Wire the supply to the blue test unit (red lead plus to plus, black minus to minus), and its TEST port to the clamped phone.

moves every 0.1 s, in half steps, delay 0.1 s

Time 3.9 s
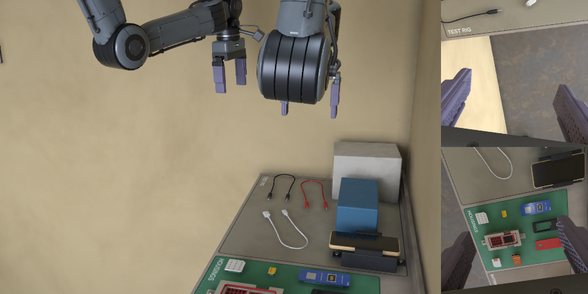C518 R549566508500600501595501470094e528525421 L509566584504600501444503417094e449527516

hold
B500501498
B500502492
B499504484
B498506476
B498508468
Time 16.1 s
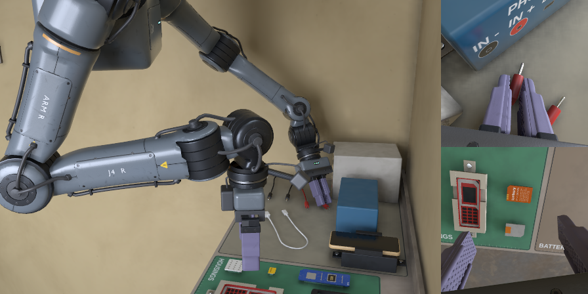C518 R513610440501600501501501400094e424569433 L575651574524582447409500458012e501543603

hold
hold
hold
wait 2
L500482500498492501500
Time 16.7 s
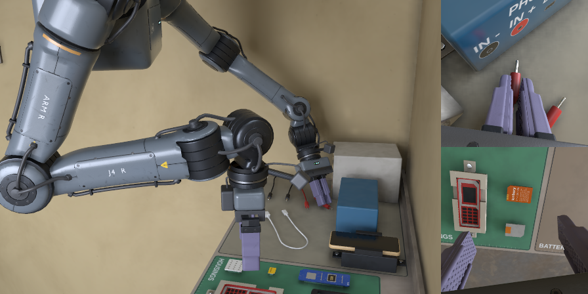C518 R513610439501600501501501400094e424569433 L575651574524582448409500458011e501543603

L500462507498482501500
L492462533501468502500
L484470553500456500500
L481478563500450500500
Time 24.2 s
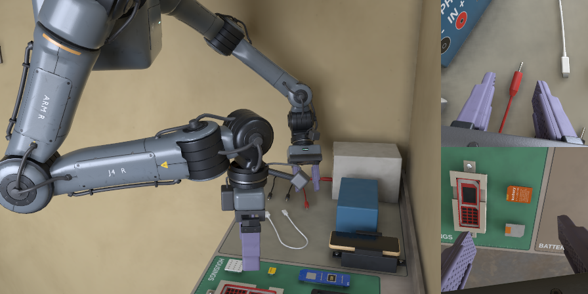C518 R513610439501600501501501400094e424569433 L563642578503582443400500495044e505532609

L496530488502498499484e505510489
L494534485e509512489
L499528488e508510487
L501522494e508510487
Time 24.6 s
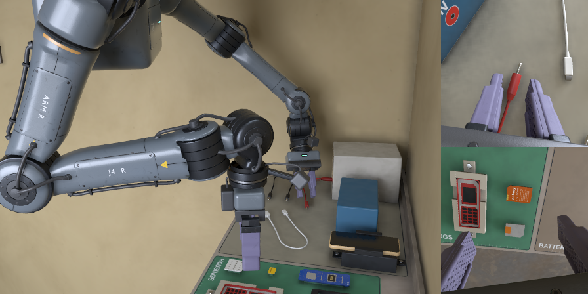C518 R513610439501600501501501400094e424569433 L562647576503582443400500494028e506534607

L502518496e508508487
L500514497
hold
hold
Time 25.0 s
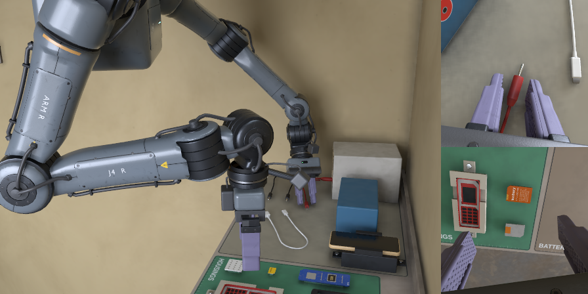C518 R513610439501600501501501400094e424569433 L562651575503582443400500494028e507536605

L500502500501498502472
hold
L498502501500500500500
hold
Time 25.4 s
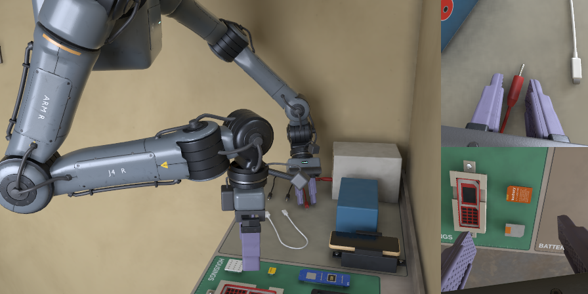C518 R513610439501600501501501400094e424569433 L562651575503582443400500493027e507536604

hold
hold
hold
hold
L499480498500490500500
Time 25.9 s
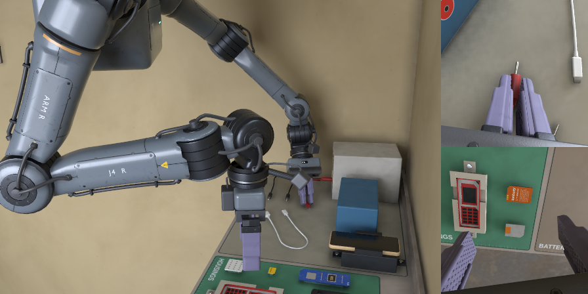C518 R513610439501600501501501400094e424569433 L562651575504582443400500493011e507536605

L499460496501478502500e464464553
L502460496500466500500
L505474489499454498500
L501484484500446500500
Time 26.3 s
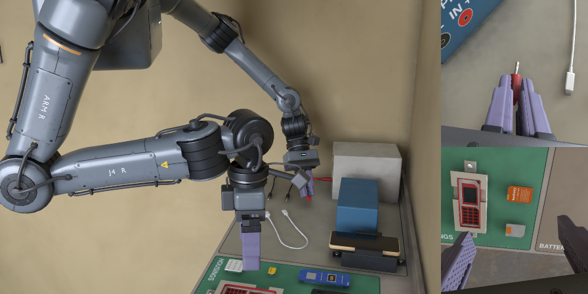C518 R513610440501600501501501400094e424569433 L563644575515583446404500474011e501531613

L502484486500444500500
L505484489499444498500
L502486489499446498500
L499488488500446500500
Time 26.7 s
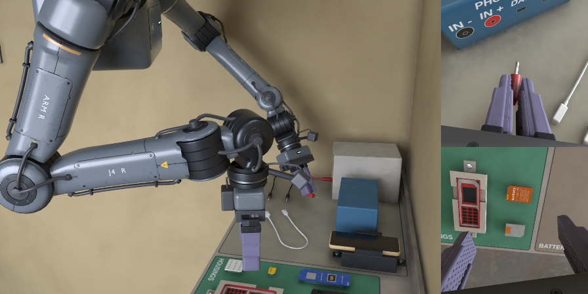C518 R513610439501600501501501400094e424569433 L563640572536583456423500436011e488530621

L500488490500444500500
L502490489502444499500
L505496489502448499500
L521512485500466500500
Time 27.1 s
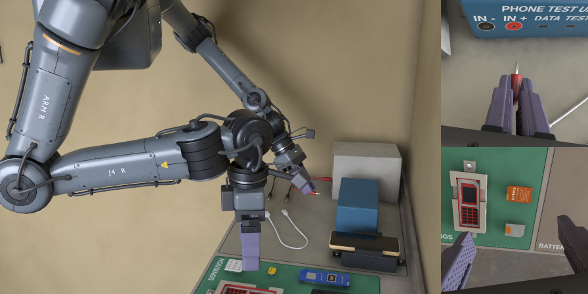C518 R513610439501600501501501400094e424569433 L563638569551583475456500410011e482531622

L540528484500484500500
L545520484500494500500
L538508487500498500500
L521502495
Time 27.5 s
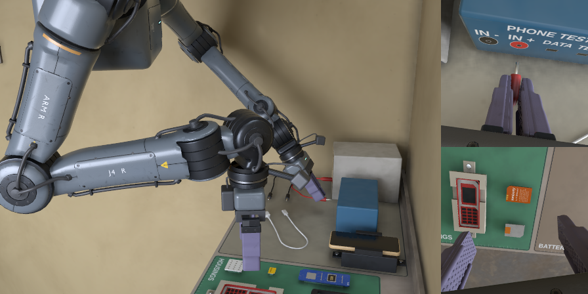C518 R513610439501600501501501400094e424569433 L571642566553582482468500405011e485538617

hold
hold
hold
L508496497500498500500
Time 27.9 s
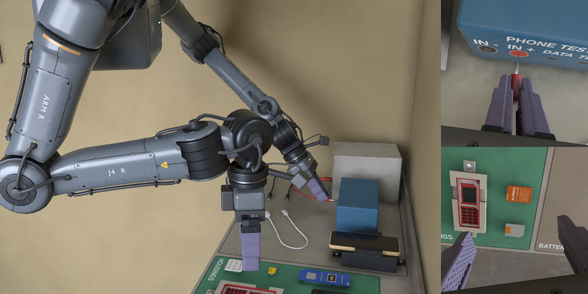C518 R513610439501600501501501400094e424569433 L573642565554582482468500405011e487539616

L517494493500496500500
L521496492
L521500495
L521496495498500497500
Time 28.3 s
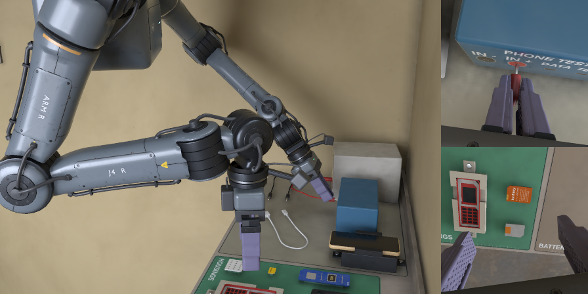C518 R513610439501600501501501400094e424569433 L576641564554583483469500405011e489539614

L523494494498500494500
L527492493498500494500
L533488491497500492500
L536486489
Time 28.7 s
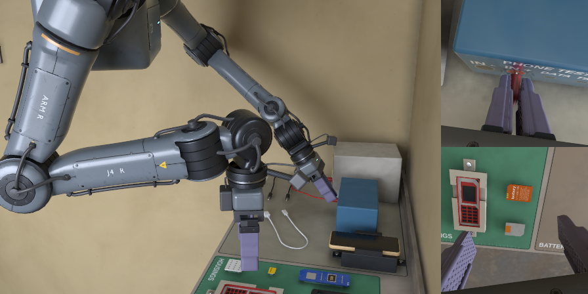C518 R512610440501600501501501400094e424569433 L578642563555582482469500405011e490540613

L539482489497500490500
L539484489
hold
L539484489
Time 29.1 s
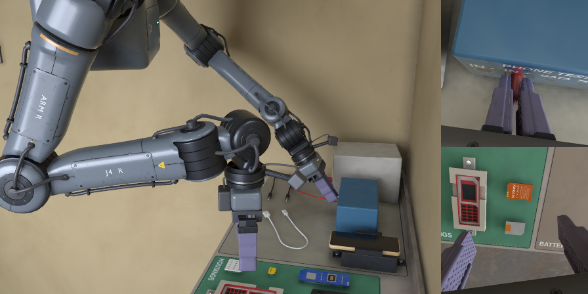C518 R511610440500600501501501400094e424569433 L579642563555582482469500405011e491540612

L536484489497500492500
L524488492498500494500
L510494497498500497500
L502496499499500498500
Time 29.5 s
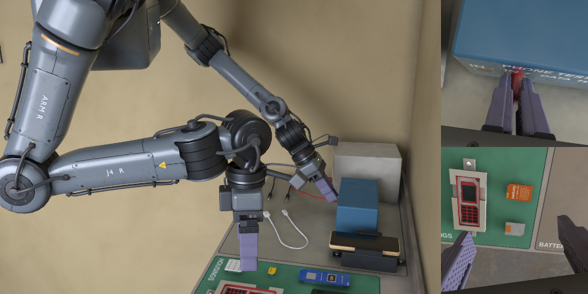C518 R512610439501600501501501400094e424569433 L579642563554582483469500405011e491540613

L496498501500500500500
L494498499
hold
hold
L498500501500500500500
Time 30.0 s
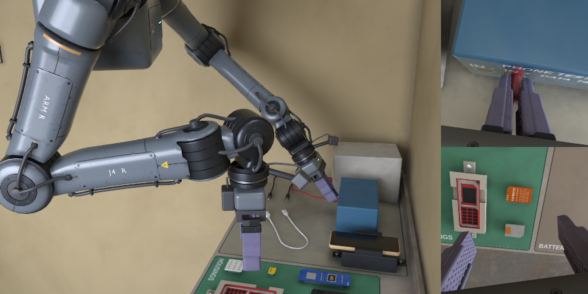C518 R513610439501600501501501400094e424569433 L579642563554582483470500405011e490540613

hold
hold
hold
L500500500
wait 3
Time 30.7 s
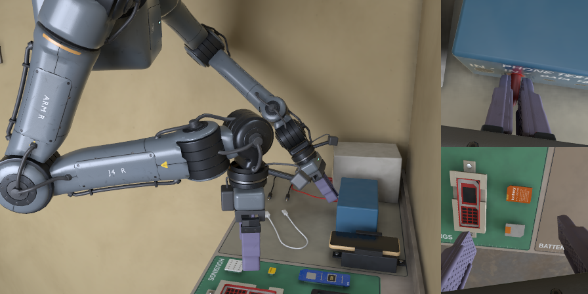C518 R513610439501600501501501400094e424569433 L579642563554582483470500405011e490540613

L500500500500500500515
hold
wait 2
L497494502
L488474504500502500500
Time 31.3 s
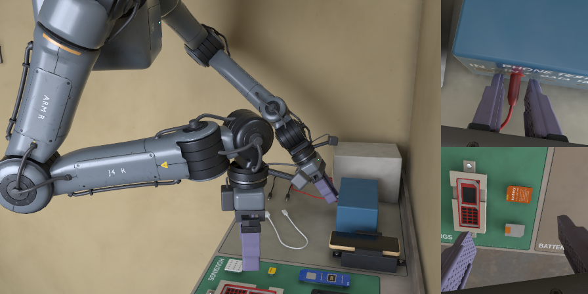C518 R513610439501600501501501400094e424569433 L578642563554582483470500405026e490540613

L478458511498510501503
L473466524498528501500
L469484535500546500503
L465496540500556500500
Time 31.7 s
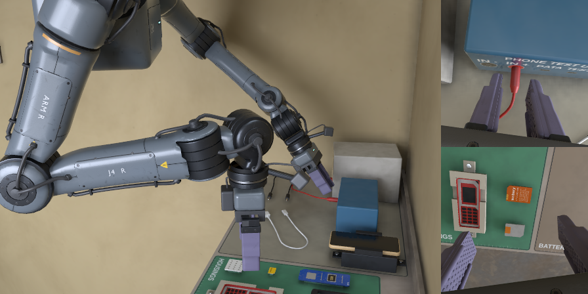C518 R513610439501600501501501400094e424569433 L574635566552582477460500408029e487534619

L463502541500558500503
L464504543500556500500
L466504542500556503503
L464504543500556503500
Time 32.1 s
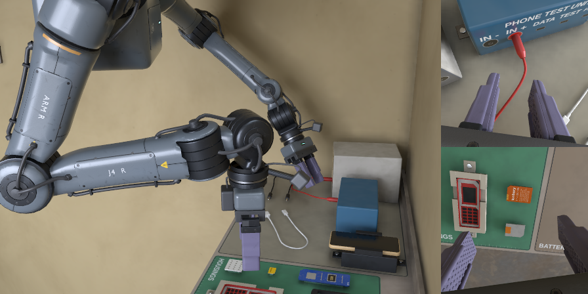C518 R513610439501600501501501400094e424569433 L567635575538582458426500433035e486528623

L464504543500556500503
L461506545500558500500
L463506544500556500500
L467508539500552500500e551488478
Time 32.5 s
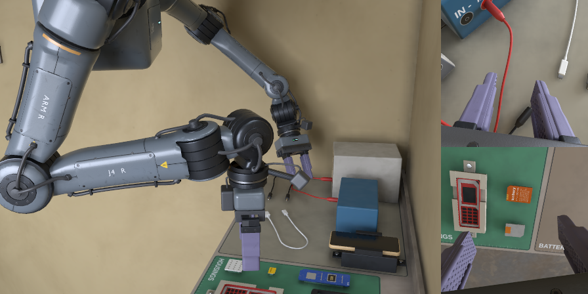C518 R513610439501600501501501400094e424569433 L558636585516582446404500471041e491525622

L467512533501548502503e562484473
L479522522501534502500e552494470
L489532508500518500500e537510473
L492526499500508500500
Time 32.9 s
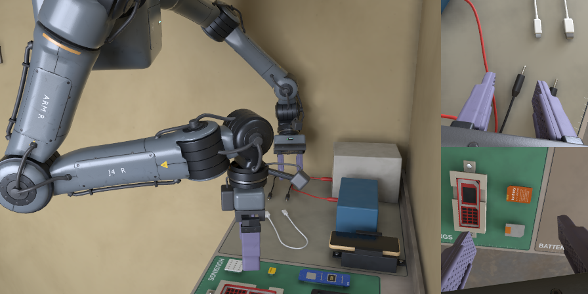C518 R513610439501600501501501400094e424569433 L552639593497582443400500504044e503523616

hold
hold
hold
L497518492501500502485
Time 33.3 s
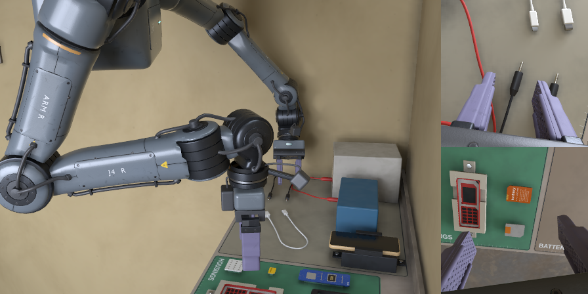C518 R513610439501600501501501400094e424569433 L551642593495582443400500508044e505524614

L492534486503498500484
L494534485e505514489
L496524491e510508490
L502518496
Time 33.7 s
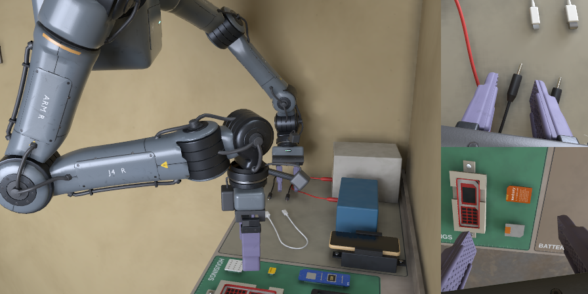C518 R513610439501600501501501400094e424569433 L550647590495583444400499507032e506527612

L500518497
hold
L500502500
L500502500500500500472
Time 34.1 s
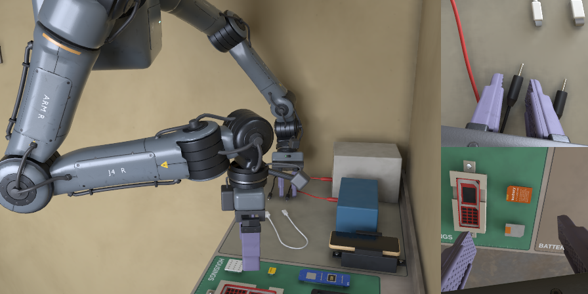C518 R513610439501600501501501400094e424568433 L550651590496583444400500507028e507529610

hold
hold
hold
hold
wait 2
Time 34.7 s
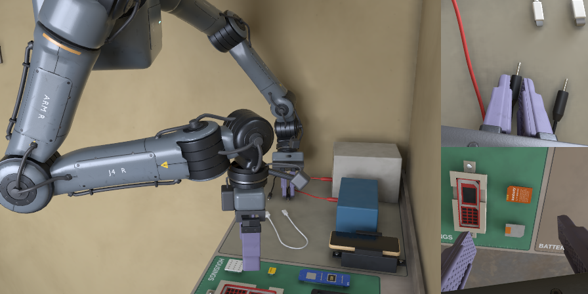C518 R513610439501600501501501400094e424569433 L550651590496583444400500507012e507530610

hold
hold
hold
L500478500501490502500
L503458500501478502500
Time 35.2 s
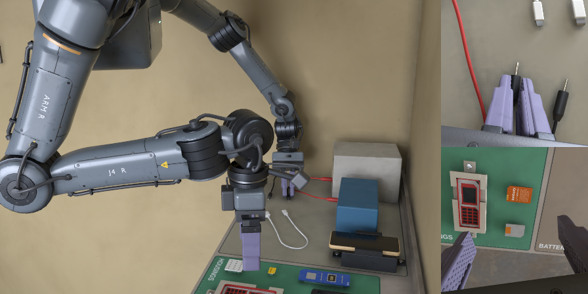C518 R513610439501600501501501400094e424569433 L550651590496583444400500507011e507530610

R500500503 L511462505500464500500
L517476503499452498500
L520486503499446498500
L520488508500444500500
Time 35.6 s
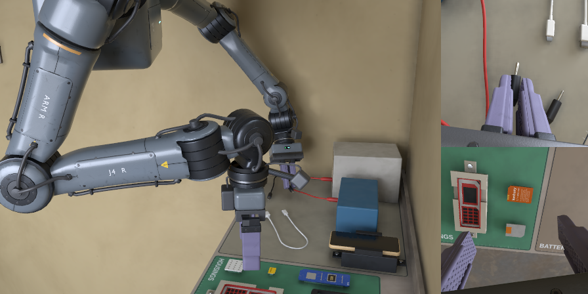C518 R513610440501600501501501400094e424569433 L552643590510583446402499481011e497524619

L521488509500444500500
L521488509500444500500
L519490509500444500500
L519490509502444499500
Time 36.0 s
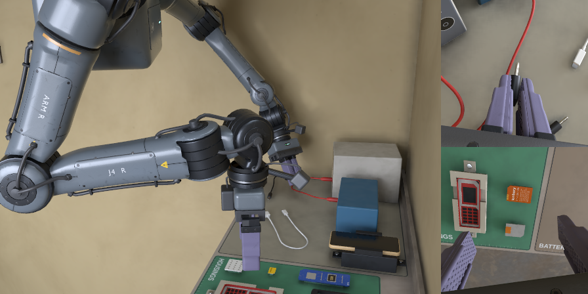C518 R513610439501600501501501400094e424569433 L557641592531583455419499442011e487522625

L517490510502446499500
L517490510500446500500
L518490512500444500500e492498503
L520496510502448499500e502502499
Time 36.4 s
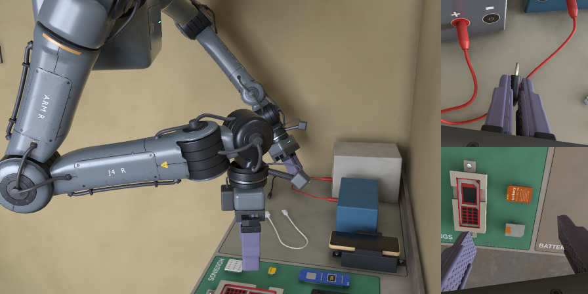C518 R513610439501600501501501400094e424569433 L561639594547584472450499414011e482522627

L533514501502464499500
L544530493500480500500
L547522490
L539508492
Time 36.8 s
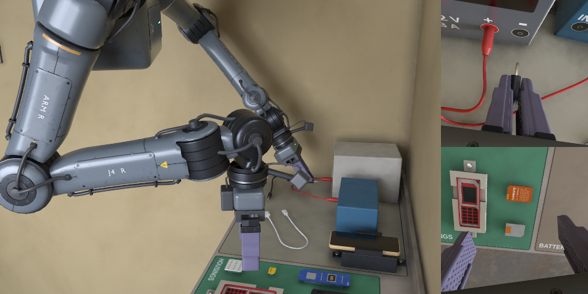C518 R513610439501600501501501400094e424569433 L568641594554583487476500403011e485526624

L522500496
hold
L500500500
hold
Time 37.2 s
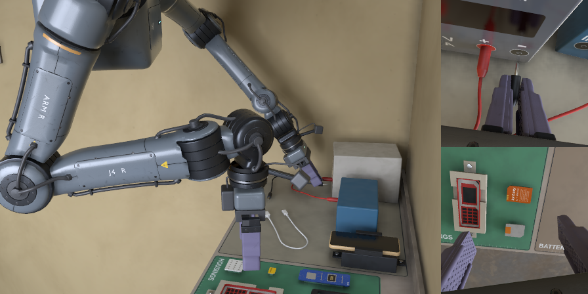C518 R513610439501600501501501400094e424569433 L573642593554583487477500403011e489528621

L503498500
L510498497
L521496495499498498500
L524496495
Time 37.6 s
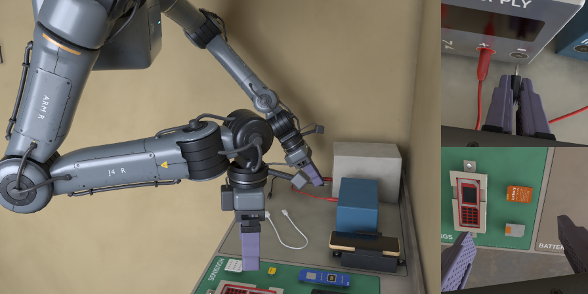C518 R513610439501600501501501400094e424569433 L575642593554583487477500403011e489528621

L521498495
L522498496
L526494496499500496500
L530492493500500493500
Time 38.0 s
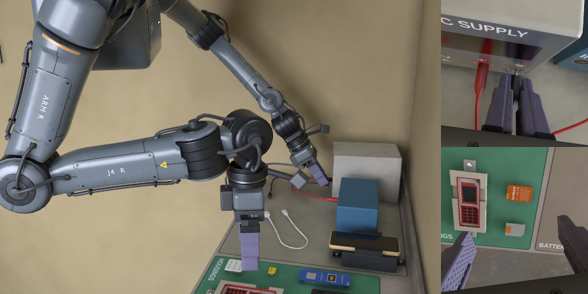C518 R512610440501600501501501400094e424569433 L579642592554583487478500403011e491529620

L534490493499498491500
L543486491497498490500
L547484490497500490500
L541484492
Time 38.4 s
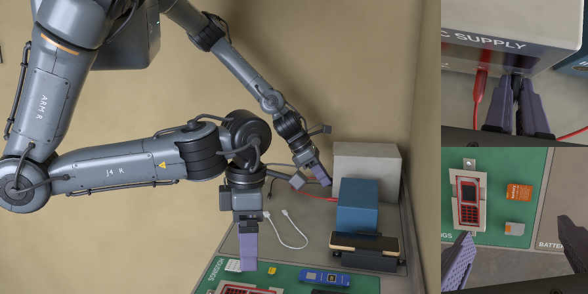C518 R512610440500600501501501400094e424569433 L580642592555583487478500402011e492530619

hold
hold
L540486494499500491500
L526490496498500494500
L513494498500500497500
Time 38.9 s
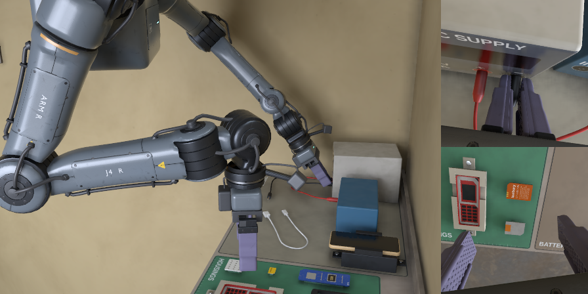C518 R511610440500600501501501400094e424569433 L580642592554583487478500403011e493530618

L504496499500500497500
L497498500500500500500
L496498501
hold
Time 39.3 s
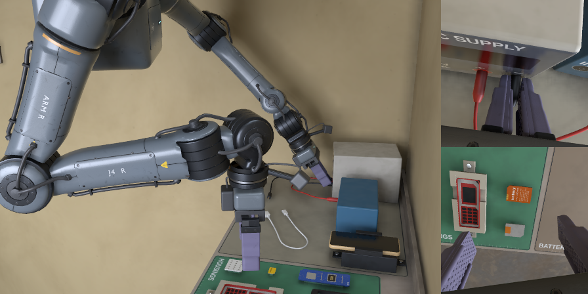C518 R513610439501600501501501400094e424569433 L580642592554583488478500402011e492530619

hold
L498500501
hold
hold
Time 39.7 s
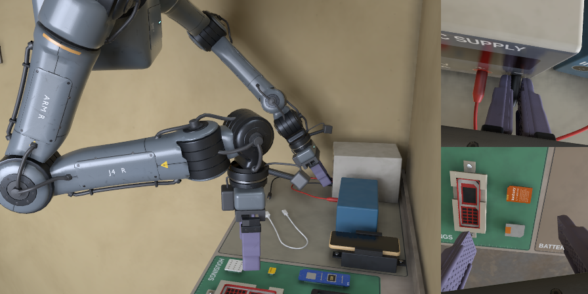C518 R513610439501600501501501400094e424569433 L580642592554583487478500403011e492530619

hold
L500500500
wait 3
L498500501500500500515
hold
hold
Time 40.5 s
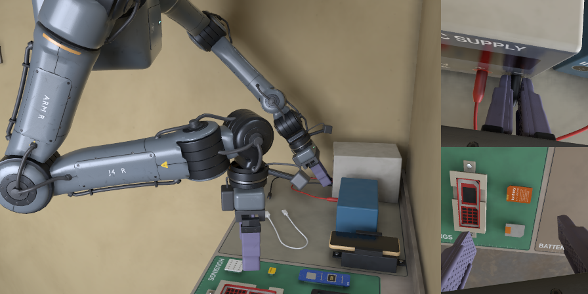C518 R513610439501600501501501400094e424569433 L580642592554583487478500403011e492530619

hold
L500500500
hold
hold
L496486501
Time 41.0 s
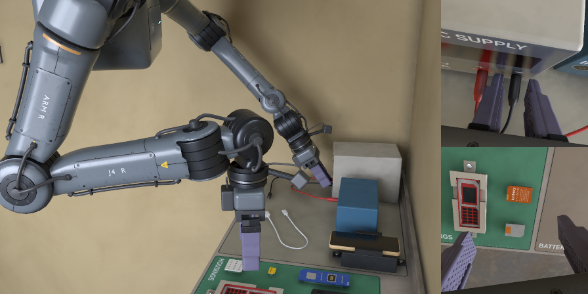C518 R513610439501600501501501400094e424569433 L580642592554583487478500403026e492530619

L484464502500502500500
L472460506500516500503
L460474506500536500505
L452490502500548500500
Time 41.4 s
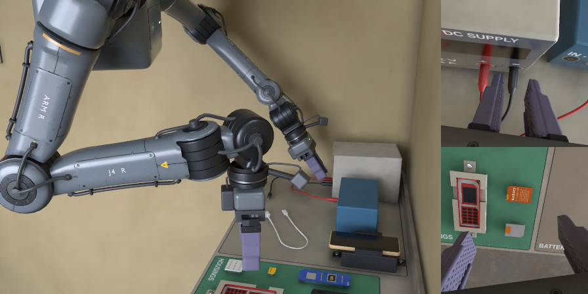C518 R513610439501600501501501400094e424569433 L576635593553583483469500405026e489525623

L451500501500554500504
L452502502498556501500
L452502505498554501500
L449504505500554500500
